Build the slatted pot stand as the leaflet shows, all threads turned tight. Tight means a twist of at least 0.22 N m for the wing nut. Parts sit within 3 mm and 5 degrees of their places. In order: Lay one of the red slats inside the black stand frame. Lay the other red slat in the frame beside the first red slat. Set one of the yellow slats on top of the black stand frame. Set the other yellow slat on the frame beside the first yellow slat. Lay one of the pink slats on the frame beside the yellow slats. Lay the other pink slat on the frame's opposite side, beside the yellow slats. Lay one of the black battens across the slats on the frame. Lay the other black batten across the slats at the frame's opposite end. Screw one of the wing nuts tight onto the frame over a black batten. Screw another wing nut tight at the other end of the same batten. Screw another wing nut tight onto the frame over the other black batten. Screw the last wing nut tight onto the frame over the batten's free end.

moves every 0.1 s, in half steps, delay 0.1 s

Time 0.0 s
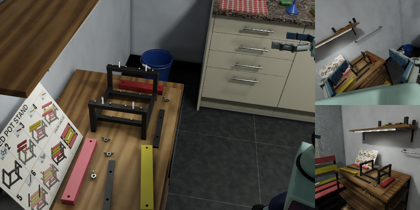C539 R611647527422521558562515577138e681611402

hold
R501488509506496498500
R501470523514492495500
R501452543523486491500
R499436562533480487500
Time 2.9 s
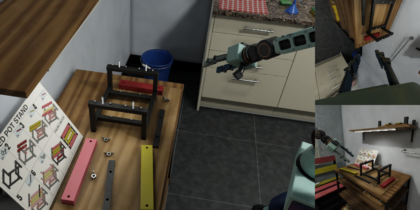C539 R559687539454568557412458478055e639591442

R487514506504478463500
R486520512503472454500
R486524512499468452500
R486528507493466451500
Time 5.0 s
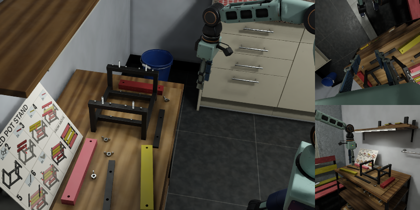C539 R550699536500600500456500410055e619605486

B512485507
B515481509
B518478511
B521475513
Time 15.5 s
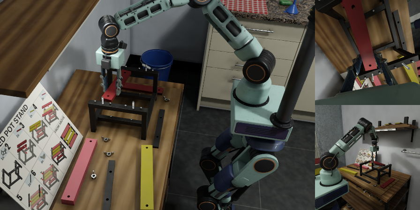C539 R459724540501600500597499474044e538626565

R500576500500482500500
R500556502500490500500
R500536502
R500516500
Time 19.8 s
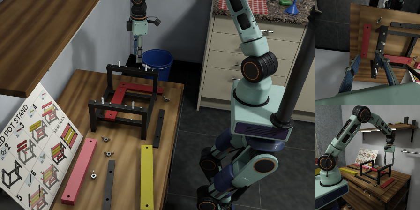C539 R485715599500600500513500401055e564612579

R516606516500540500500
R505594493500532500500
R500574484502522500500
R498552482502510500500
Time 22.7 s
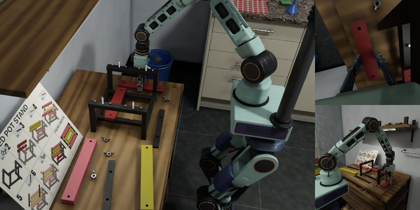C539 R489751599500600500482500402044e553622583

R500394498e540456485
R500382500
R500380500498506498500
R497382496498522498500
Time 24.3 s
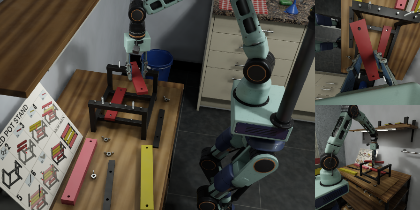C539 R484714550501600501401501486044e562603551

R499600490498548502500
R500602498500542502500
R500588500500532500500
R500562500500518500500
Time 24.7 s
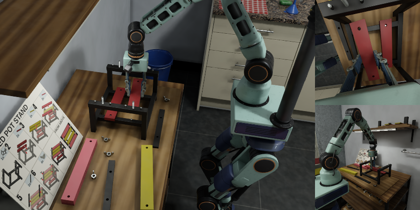C539 R484733549501600500401501513044e552608551

R500540502
R502518502
hold
hold
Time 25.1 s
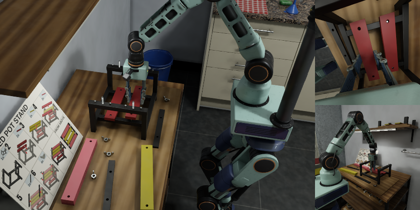C539 R484738549501600500401501516044e550610551

hold
R500500498500502500500
R500504498
R500508500
R500510502
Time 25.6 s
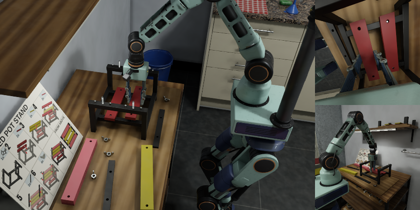C539 R484739549501600500401501517044e549611551

R500512500500502500500
R500512500
R500512500
R500510500
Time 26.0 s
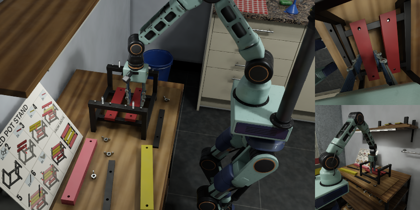C539 R484742549501600500402501518044e548612551

R500510500
R500512500
R500512500
R500508500
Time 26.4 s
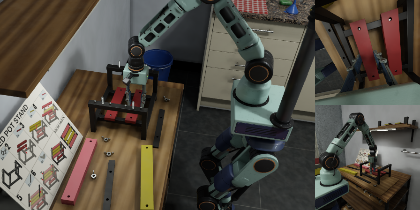C539 R484744549501600500402501517044e547613551

hold
hold
R500500500
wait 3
R500500500500500500515
hold
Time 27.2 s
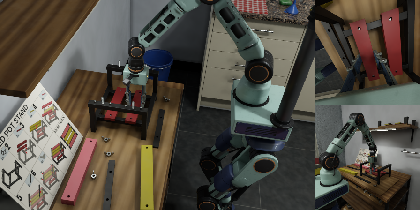C539 R484744549501600500402501518044e547613551

hold
hold
R500492500
R500470498
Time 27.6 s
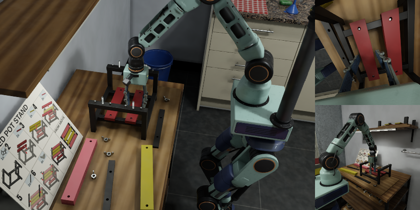C539 R484744549501600500402501518059e547613551

R501444496496498503500
R502420488490498503500
R505408479484498502503
R505404465480496503500
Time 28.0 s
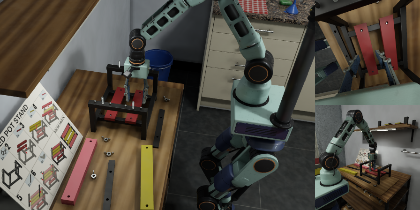C539 R484731547499600495401500517059e556606551

R509410450480494503500
R512422436478494501500
R514436421476496501500
R515452413476496501500
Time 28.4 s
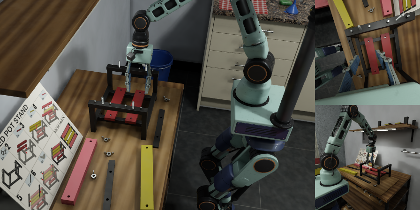C539 R487712535497598480401500513062e567600550

R518466405476494501500
R517482401474494501500
R516494397474494503500e503500506
R516506397474494501500e495504509
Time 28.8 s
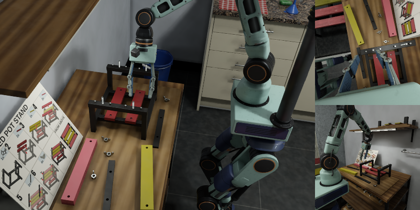C539 R490705514497593462400500509062e570599549

R515516401472494502500
R515526399472494502500
R515534403474496501500
R514542407476496501500
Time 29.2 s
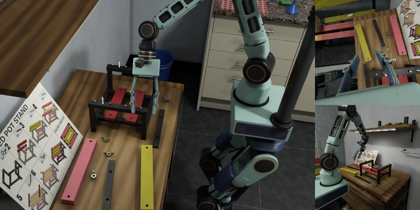C539 R494709492498583445400500504062e564602551

R512550412476494501500
R513558414476494501500
R511564420478496501500
R510572426480496501500
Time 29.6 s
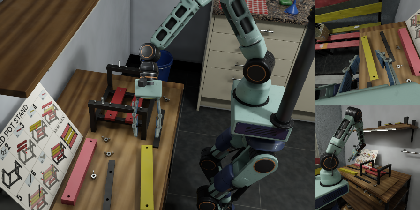C539 R497722470500571430400500500062e550612556

R507574434482496500500e415590542
R503570449486498500500e426590538
R501560466490500501500e445574526
R503542479
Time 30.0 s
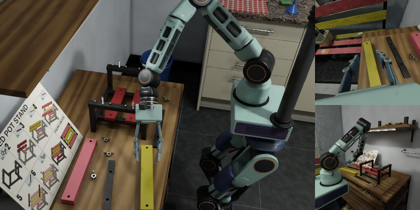C539 R498735459502564423400501498062e534629562

R502528488
hold
R500504500500500500500
hold
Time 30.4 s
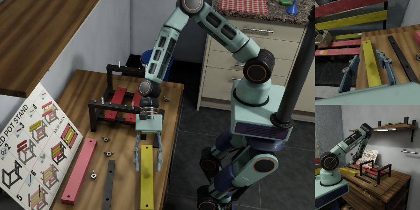C539 R499740457502563422400500498062e532633563

hold
R498522500
R498542500
R498548500
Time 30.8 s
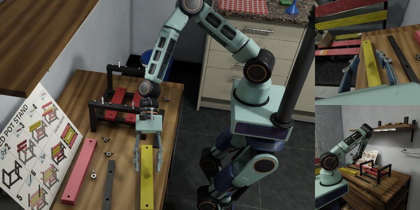C539 R499743457502563422400500498062e529637563

R500546502
R500536502
R498524500
R498512500
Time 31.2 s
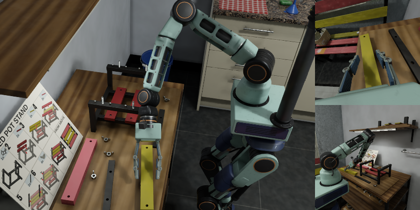C539 R498752457502562422400500498062e526644565

R500504500
hold
R502500500500500500471
R500500500
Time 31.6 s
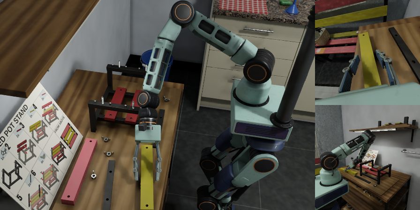C539 R498753457502563422400500498062e526645565

hold
hold
hold
hold
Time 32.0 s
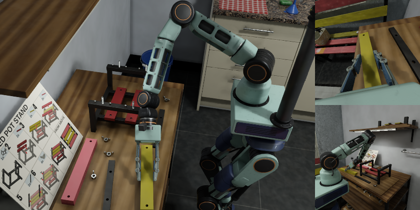C539 R498753457502562422400500498044e526645565

hold
hold
R500474500
R500444500
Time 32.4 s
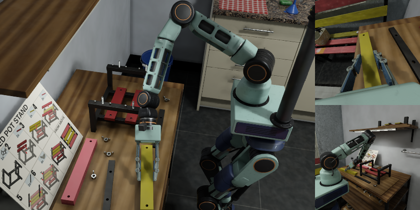C539 R498751457502562422400500498044e526643565

R500416500500502500500
R498402502500504498500
R497394506500504498500
R496392513500502500500
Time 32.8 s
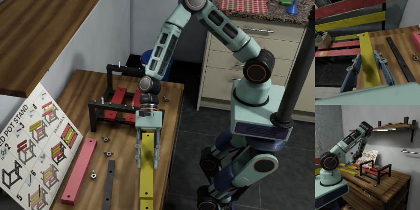C539 R498730458500563422400501500044e537625561

R490396528500504500500
R484404543
R478420559498504500500e558460512
R470436577498504500500
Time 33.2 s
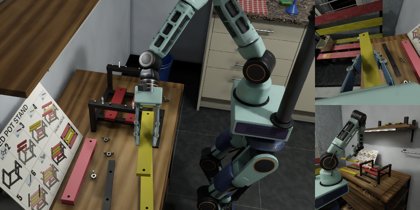C539 R495710467497563423400500504044e553610560

R468454591498504498500
R464468596500506498500
R463478598500506500500
R463486602500506500500
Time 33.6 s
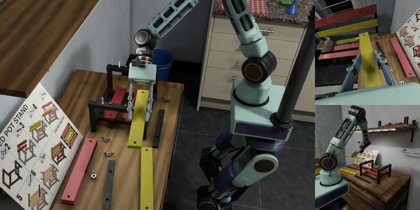C539 R487701488494563422400501508044e560607564

R465492600500504500500
R461496604500506500500
R463500602500506500500
R463500602500504500500
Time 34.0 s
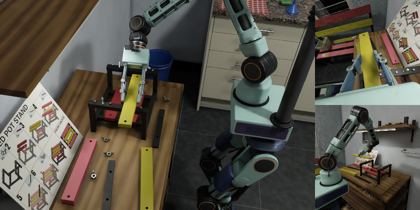C539 R478700513491563422401501512044e560610571

R463504602500504500500
R463508600500506500500e487532540
R463510602e485536542
R467512599500504500500e481538539
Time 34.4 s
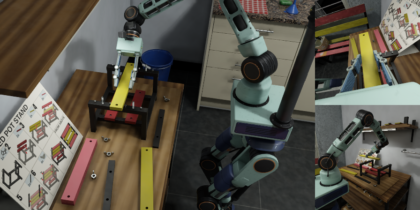C539 R471701532489562423401501515044e556617580

R470518589502504500500e480538533
R475520570
R482520547
R491520523
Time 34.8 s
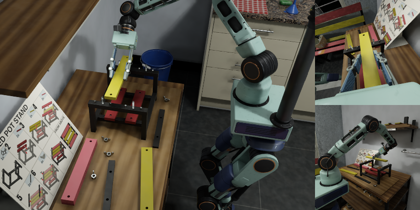C539 R465706549488563423401501516044e552625586

R497512508
hold
hold
hold
R500502500
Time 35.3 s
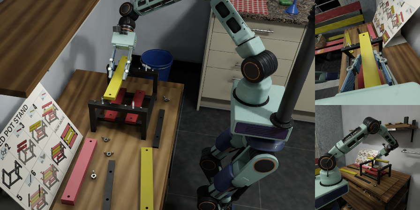C539 R465707550488563423401501516044e552626586

R498506500
R498510500
R500512500
R502510500
